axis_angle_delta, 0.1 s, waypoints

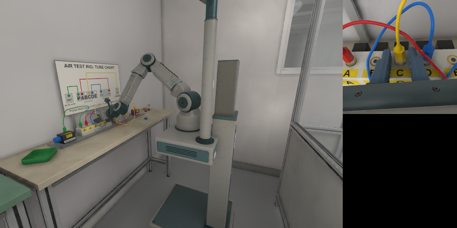R 657 153 75, 90 8 -42, 9 -100 0, 25. Base. Camera -229 847 376, 42 -87 -25, -90 -43 -1

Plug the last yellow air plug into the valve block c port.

position: 0.1 0.0 0.1; rotation: 0.28 -0.94 -0.20 0.2; gripper: 2.3
base: 0.0 0.0 0.0
